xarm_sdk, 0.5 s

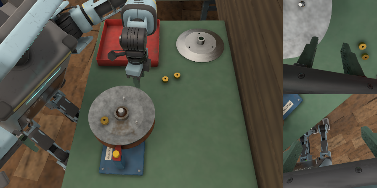R 354 -247 355, 0 0 -100, 0 -100 0, 110. L 416 219 191, 1 1 -100, -22 98 1, 43. Base. Camera 712 -210 882, -31 45 -84, 87 49 -6
right.set_servo_cartesian([354.4, -247.0, 355.2, 179.9, 0.0, 0.0])
right.set_gripper_position(850)
left.set_servo_cartesian([415.6, 219.4, 191.3, 179.5, 0.5, -167.5])
left.set_gripper_position(333)
base.move(0.0, 0.0, 0.0)

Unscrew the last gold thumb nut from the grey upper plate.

right.set_servo_cartesian([354.4, -247.3, 355.2, 180.0, 0.0, 0.0])
left.set_servo_cartesian([387.2, 84.8, 187.0, 179.7, -0.2, -223.8])
